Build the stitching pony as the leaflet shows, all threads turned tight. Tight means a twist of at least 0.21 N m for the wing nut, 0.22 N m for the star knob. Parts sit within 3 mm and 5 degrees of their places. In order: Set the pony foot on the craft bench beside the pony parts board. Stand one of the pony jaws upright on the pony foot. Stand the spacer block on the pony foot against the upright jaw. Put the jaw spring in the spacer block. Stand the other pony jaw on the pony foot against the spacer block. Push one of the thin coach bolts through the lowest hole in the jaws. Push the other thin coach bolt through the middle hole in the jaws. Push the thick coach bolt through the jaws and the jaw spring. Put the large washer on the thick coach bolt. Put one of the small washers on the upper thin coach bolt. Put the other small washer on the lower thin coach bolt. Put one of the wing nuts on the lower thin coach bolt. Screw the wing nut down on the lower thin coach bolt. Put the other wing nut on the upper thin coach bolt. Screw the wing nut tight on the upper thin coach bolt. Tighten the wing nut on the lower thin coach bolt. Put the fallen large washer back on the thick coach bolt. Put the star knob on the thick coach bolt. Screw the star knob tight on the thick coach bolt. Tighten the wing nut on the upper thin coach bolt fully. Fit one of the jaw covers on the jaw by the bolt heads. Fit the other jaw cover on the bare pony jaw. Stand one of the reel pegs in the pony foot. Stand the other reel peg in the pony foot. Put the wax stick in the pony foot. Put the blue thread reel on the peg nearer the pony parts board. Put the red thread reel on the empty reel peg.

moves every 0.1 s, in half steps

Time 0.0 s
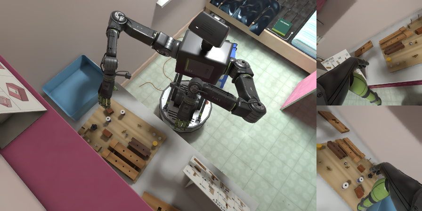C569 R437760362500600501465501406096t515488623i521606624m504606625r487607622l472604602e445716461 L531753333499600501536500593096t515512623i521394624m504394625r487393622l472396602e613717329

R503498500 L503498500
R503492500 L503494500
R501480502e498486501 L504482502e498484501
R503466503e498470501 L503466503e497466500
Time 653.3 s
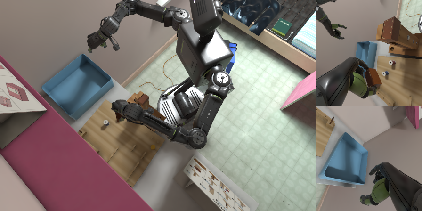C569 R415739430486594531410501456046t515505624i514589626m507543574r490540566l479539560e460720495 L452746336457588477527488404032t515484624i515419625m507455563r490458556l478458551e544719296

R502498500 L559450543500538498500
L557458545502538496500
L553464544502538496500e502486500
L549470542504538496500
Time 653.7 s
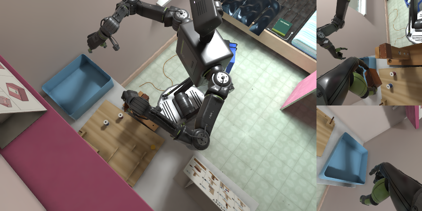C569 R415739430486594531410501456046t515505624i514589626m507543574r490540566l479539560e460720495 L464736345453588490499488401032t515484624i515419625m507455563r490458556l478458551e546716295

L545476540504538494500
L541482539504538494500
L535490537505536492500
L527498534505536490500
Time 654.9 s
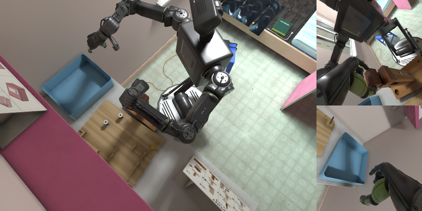C569 R415739430486594531410501456046t515505624i514589626m507543574r490540566l479539560e460720495 L477739363473594523436501423032t515484624i515419625m507455563r490458556l478458551e533719303

hold
hold
L498504500
L494512500498500502500
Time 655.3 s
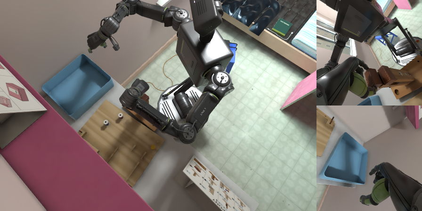C569 R415739430486594531410501456046t515505624i514589626m507543574r490540566l479539560e460720495 L477739363473593523436501423032t515484624i515419625m507455563r490458556l478458551e532719303

L496510500
hold
hold
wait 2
L502504500
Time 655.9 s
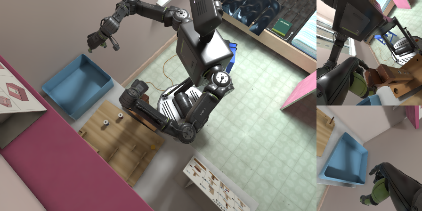C569 R415739430486594531410501456046t515505624i514589626m507543574r490540566l479539560e460720495 L476741363473594522436499423032t515484624i515419625m507455563r490458556l478458551e532720303

L500510502
L502512502
L504510500
hold
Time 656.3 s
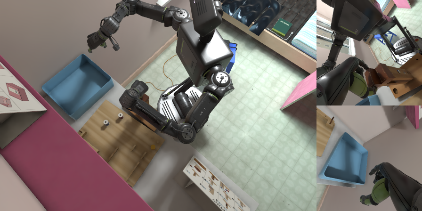C569 R415739430486594531410501456046t515505624i514589626m507543574r490540566l479539560e460720495 L476743363473594522436499423032t515484624i515419625m507455563r490458556l478458551e532721303

L502500500
hold
hold
L502510500
L504522500
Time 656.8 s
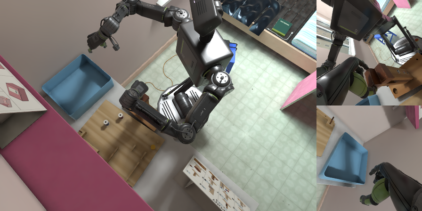C569 R415739430486594531410501456046t515505624i514589626m507543574r490540566l479539560e460720495 L476745363473594522436499423032t515484624i515419625m507455563r490458556l478458551e532722303

L504524498
L502520498
L502516500
L502510500
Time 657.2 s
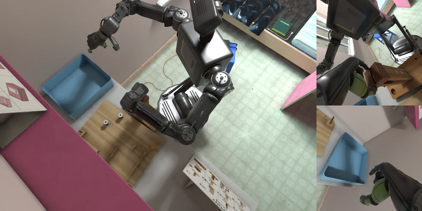C569 R415739430486594531410501456046t515505624i514589626m507543574r490540566l479539560e460720495 L476750363473594522436500423032t515484624i515419625m507455563r490458556l478458551e533725303

hold
hold
Rt500511500i500489500 Lt500491499i501509499
Lt501500500i500501500
Rt500511500i500489500 Lt500502500i500498500
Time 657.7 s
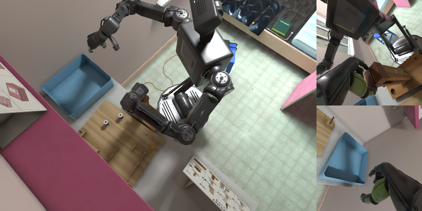C569 R415739430486594531410501456034t515513625i514580626m507543574r490540566l479539560e460720495 L476750363473594522436499423033t515485624i515418625m507455563r490458556l478458551e533725302

Rt500509500i500487500 L502500500t500504500i500496500
Rt500509500i500488500 Lt500510500i500492500m500501503r500501502l500501501
Rt500509500i500493500 Lm500501507r500502506l501503503
Rt501501499i501495499 Lt500506500i500497500m500502507r500500505l501502505
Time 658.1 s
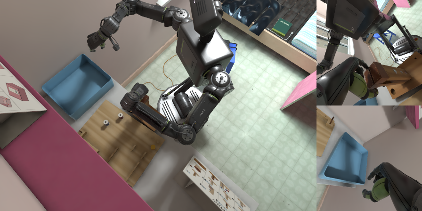C569 R415739430486594531410501456018t515523625i515568626m507543574r490540566l479539560e460720495 L476750363473594522436499423045t515493624i515411625m507456566r490459558l478460552e533725302

Rt501507499i502491498m500500499r500500499l500500499 Li500501500m500500506r500500503
Rt500502499i500497499m500500501r499500500l500500499 Lm500500505r500500502l500500502
Rt501508499i501493499m500500499r500500499 Lr500500502l500500503
Rt500500501i499504501m500500501r500500501l500500501
